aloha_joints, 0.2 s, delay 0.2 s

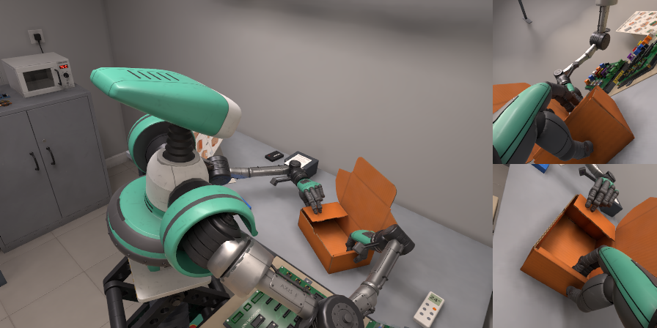R joints 57 47 -51 82 96 -71 -61, 534 -193 51, 3 3 -100, 17 99 4, 4, tips 15 39 123, 22 57 123, 6 57 123, -10 43 55, -22 42 50. L joints 47 14 -25 51 115 -89 -106, 531 23 72, 1 -79 -61, 28 59 -76, 61, tips 17 -6 124, 24 -85 125, 6 -80 125, -10 -41 61, -22 -40 55. Torso joints 259. Base. Camera -130 -663 843, 40 75 -54, 90 -44 5
[0.829, 0.240, -0.442, 0.885, 1.999, -1.554, -1.858, 0.64, 0.017, -0.006, 0.124, 0.024, -0.085, 0.125, 0.006, -0.080, 0.125, -0.010, -0.041, 0.061, -0.022, -0.040, 0.055, 0.988, 0.824, -0.893, 1.424, 1.684, -1.238, -1.064, 0.04, 0.015, 0.039, 0.123, 0.022, 0.057, 0.123, 0.006, 0.057, 0.123, -0.010, 0.043, 0.055, -0.022, 0.042, 0.050, 0.259, 0.000, 0.000, 0.000]

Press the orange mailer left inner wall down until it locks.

[0.815, 0.274, -0.493, 1.014, 1.901, -1.456, -1.759, 0.43, 0.015, -0.019, 0.124, 0.024, -0.083, 0.125, 0.006, -0.077, 0.125, -0.010, -0.041, 0.064, -0.021, -0.039, 0.058, 0.981, 0.807, -0.901, 1.394, 1.686, -1.236, -1.078, 0.00, 0.019, 0.065, 0.110, 0.021, 0.050, 0.121, 0.005, 0.049, 0.120, -0.010, 0.043, 0.056, -0.022, 0.042, 0.050, 0.259, 0.000, 0.000, -0.001]
